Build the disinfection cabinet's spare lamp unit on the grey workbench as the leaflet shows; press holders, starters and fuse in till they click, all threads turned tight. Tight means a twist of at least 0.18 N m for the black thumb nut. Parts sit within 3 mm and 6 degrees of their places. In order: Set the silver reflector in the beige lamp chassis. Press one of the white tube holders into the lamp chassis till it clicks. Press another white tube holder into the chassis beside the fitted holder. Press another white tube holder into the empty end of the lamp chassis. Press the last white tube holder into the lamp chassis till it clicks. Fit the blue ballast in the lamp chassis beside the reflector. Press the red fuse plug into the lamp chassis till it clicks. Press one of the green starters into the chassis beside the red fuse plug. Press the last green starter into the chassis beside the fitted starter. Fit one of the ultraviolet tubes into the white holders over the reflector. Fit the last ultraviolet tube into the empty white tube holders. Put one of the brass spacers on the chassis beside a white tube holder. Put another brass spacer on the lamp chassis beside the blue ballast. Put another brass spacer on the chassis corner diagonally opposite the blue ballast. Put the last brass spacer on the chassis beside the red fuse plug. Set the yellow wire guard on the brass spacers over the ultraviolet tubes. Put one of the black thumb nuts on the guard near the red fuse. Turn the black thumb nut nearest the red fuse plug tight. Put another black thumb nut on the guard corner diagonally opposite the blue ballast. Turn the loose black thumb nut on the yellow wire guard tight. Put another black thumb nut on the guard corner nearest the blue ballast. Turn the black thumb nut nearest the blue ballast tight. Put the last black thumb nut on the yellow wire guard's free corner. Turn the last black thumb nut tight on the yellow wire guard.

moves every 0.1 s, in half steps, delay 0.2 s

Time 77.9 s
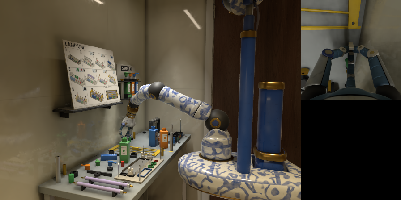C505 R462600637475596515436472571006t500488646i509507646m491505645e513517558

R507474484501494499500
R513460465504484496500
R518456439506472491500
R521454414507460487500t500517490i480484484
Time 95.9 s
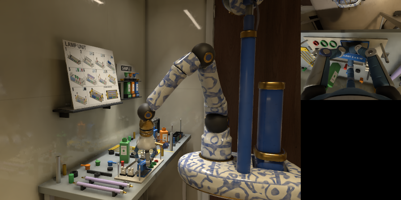C505 R501598507500596527419516443018t500488643i507498642m472516647e557478489

R500498500500500500500i486502494m520484490
hold
R500498497501500499500
R500502497504502499500
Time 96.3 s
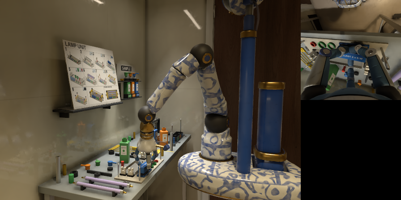C505 R501599507500596527421517442018t500488643i507498642m472515647e556478489

R499504496507504499500i488498492m523489490
R499502496507504499500
R500502497506502497500
R500506500i487499493m521486491
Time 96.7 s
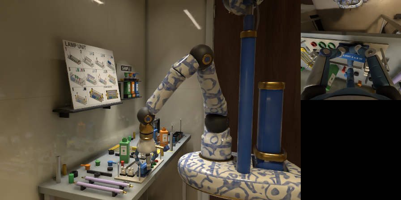C505 R501600507502596530420519443018t500488643i507498642m471515647e555480487

R500508500m519484491
R500506500
R500506500
R500508500
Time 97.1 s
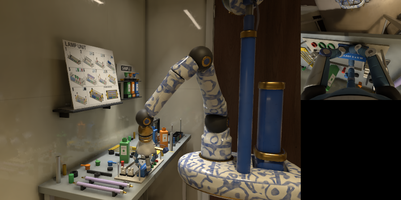C505 R501601506503595532420522444018t500488643i507498642m473517646e554482484

hold
R500500500
hold
Ri487500493m519484490
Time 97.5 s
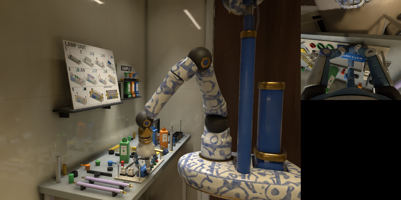C505 R501603506503595532420522444018t500488643i507498642m473516647e553482484

hold
Rt500504498i493500497m510492496
Rt500501500i500499500m501500500
Rt500499500i501500500m500501500
Rt500498500i502501500m499501500
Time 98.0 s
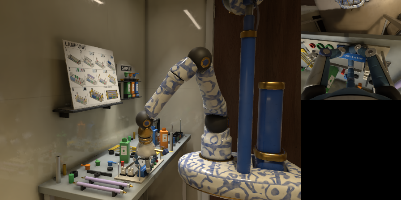C505 R501603506503595532420522444019t500487643i507498642m472516647e553482484

R499496501t500498500m499500500e506502494
Rt500497500i502502500m498501500e504502496
R499494501t500487501i514511502m493503499
R499492501t500483502i519516503m492504499
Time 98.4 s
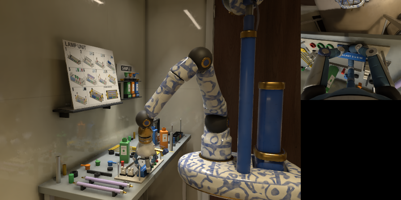C505 R501602506503595532420522444023t500485644i509499642m470518647e553482483

R500486500t500486502i517515503m495503499
R500478500i510509502m499501500
R494468506499502501500i504504502m502499501
R483460514497506503500i502502501m503498500
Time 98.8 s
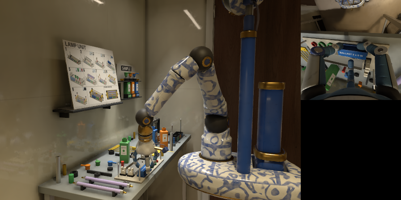C505 R500600506503595532420521444052t500469646i526513645m464521646e554482484

R463462531492512506500t500499501m504498501
R438474554484520507500i500501500m504497500
R420486572479526510500m505497500
R408492581477530511500
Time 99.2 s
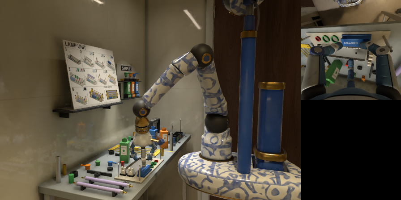C505 R495593511502596527416516448053t500467646i529516646m467519647e556478489

R413496580477530511500e431520541
R421500571480526509500
R441510554484520507500
R466528531490512504500
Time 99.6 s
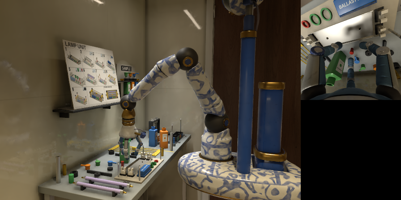C505 R477592527500599511406504466050t500467647i528516646m471517647e542481499

R486530514
R494516503
hold
hold
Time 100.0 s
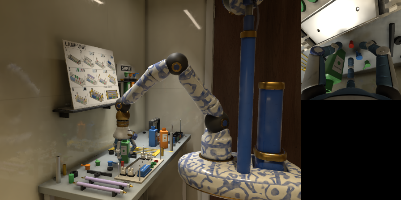C505 R470596533499600505404500473050t500467647i528516646m471517647e533486503

Rt500504500i498499500m503499500
Rt500509500i493496500m507496500
Rt500502500i498499500m502499500
Rt500506498i493496498m507496498
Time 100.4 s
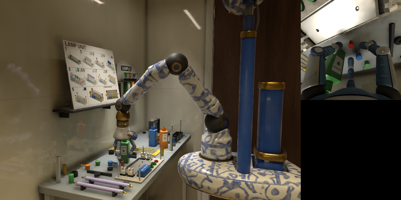C505 R470596532498600506404500473048t500469647i528516646m472516647e532486503

Rt500503500i499499500m502499500
Rt500505500i497498500m504498500
Rt500503501i498499501m503498501
Rt500502500i497498500
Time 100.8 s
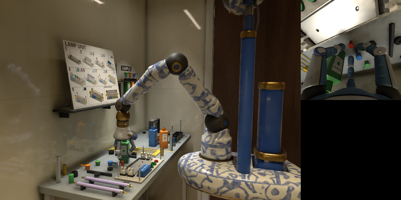C505 R470596532498600506404500473035t500475646i523513646m477513646e533486503

Rt500505498i495497498m505497498
Rt500511496i488493495m513493494
R500502500t500501500i499500500m502499500
R500516500t500496502i502501502m497501502
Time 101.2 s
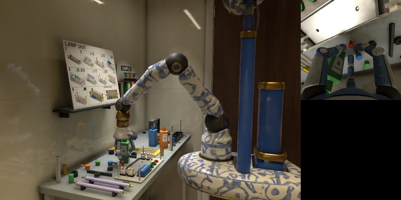C505 R470596532498600506404500473026t500480646i519511645m482511646e533486503

R500530500i505503503
R499532501499500501500
R500526500t500499500
R500514500
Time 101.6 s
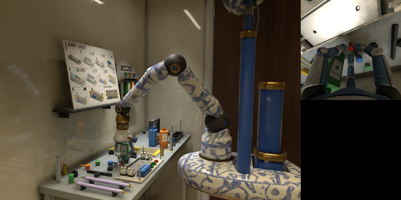C505 R470601532498600506404500473026t500479647i518510646m482510646e531487503

hold
hold
hold
Rt500505500i496498500m505498500
hold
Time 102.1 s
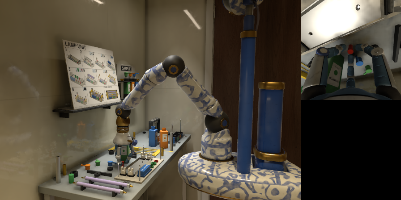C505 R470603532498600505404499473027t500478647i519511646m481511647e529488504

Rt500505500i496498500m505498500
Rt500505500i496498500m505497500
Rt500505500i496498500m505497500
Rt500505500i496497500m505497500
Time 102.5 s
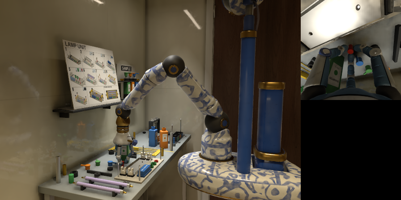C505 R470603532498600505404499473018t500483647i515509647m486509647e529488504

Rt500500499i496497500m501499500
Rt500506497i493496496m508495495
Rt500516491i481489487m520488486
Rt500520489i477487483m525486482
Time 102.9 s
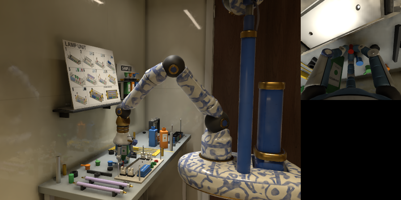C505 R470603532498600505404499473013t500485647i512507647m488507648e529488504

Ri478488485m523487484
R500496500
R500492500m523486484
R500488500
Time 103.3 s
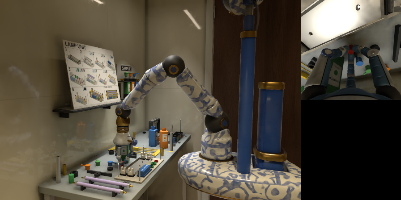C505 R470603532498600505404499473010t500487646i511506646m489507646e529488504

R501488501
R500486500
R500488500
hold
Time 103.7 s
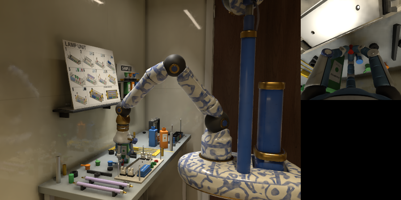C505 R470601533498600505404499473010t500487646i511506646m489507646e530487504

hold
hold
R507482499501502499500
R517466497506504497500
R545468494513510499500e545478469
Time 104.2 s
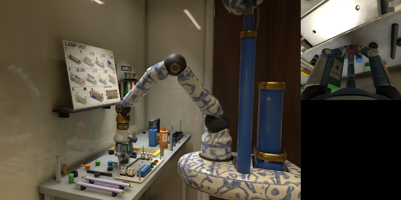C505 R470600533498600505404499473010t500487646i511506646m489507646e531487504

R572484495518520499500t500519489i477488484m524485482
R595494509514534500500t500521487i475486481m527483479
R608496528506544503500t500524486i472485478m529482476
R609494543496548504500t500525484i471484476m531481474
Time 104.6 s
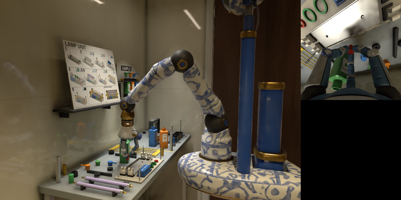C505 R479594532499599513402502480010t500487646i511506646m489507646e539482499

R602494550490544501500
R591498550487534499500t500524485
R575504543487526499500
R550518529492516497500
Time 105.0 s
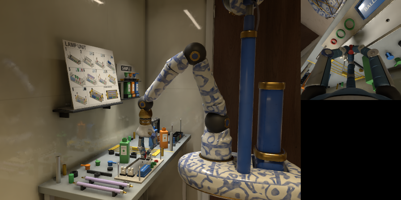C505 R501593539500599512401499512009t500488646i511507646m489507646e553474505

R523530514t500522487i474485480m528483477
R507524504499502499500t500517491i479488486m523486484
hold
hold
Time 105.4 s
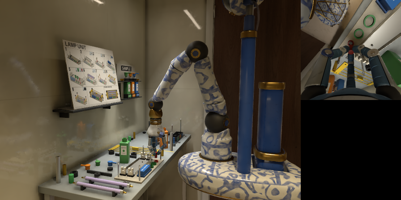C505 R512597545502600505403501524009t500488646i511506646m489507646e554472511

hold
hold
hold
R500504500501500499500
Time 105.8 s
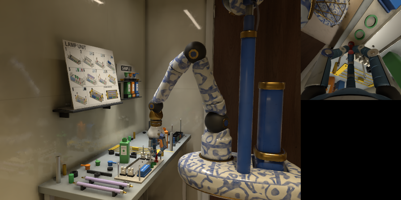C505 R512598546502600504403501525010t500487646i511506646m489506646e553473511

R500506500
R497508500501500499500
R500508500
R500510500e487506490
R500510500
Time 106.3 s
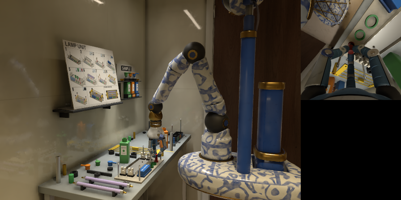C505 R512599546503600505403502525010t500487646i511506646m489506646e552473510

hold
hold
hold
R500504500
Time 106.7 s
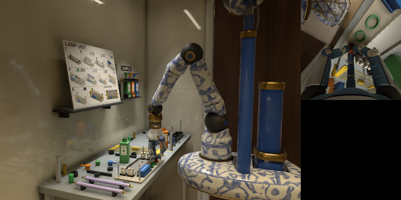C505 R512601546503600505403502525010t500487646i511506646m489506646e549475509

R500510500
R501512501
R500514500t499520488i476487483m526484480
R500516500t500523486i474485480m529484478
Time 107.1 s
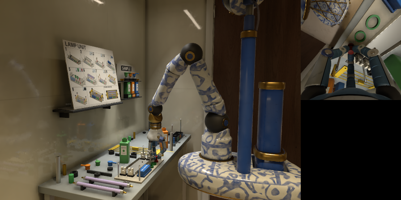C505 R512601546503600505403501525009t500487646i511506646m489506646e549475509

R500518500t500525484i471483476m531482474
R500518500i472483477m531482475
hold
hold
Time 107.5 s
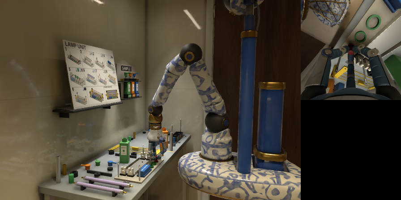C505 R512602546503600505403501525009t500488646i511506645m489506646e548475509

R500510500
R500504500
R501500501
R501496501
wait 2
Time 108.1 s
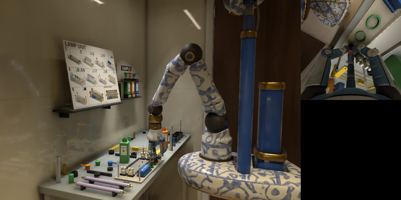C505 R512601546503600505403502525009t500488646i511506645m489506646e549475509

Rt500519489i477487483m524486482
R500500500t500507497i491495496m509495496
R500498500t500499500i501500500m499500500
R500494500t500499500i501500500
R500484500t500499499i501501499m499501499
R500472503t500498499i501501499m499501499
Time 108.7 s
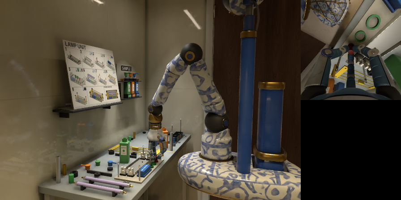C505 R512601546503600505403502525011t500486646i512507646m488507647e549475509

R493460510501500501500t500495500i504503500m495503500
R482452524503498503500t500491501i508505501m491505501
R463452545507496507500t500492501
R449456568510494510500
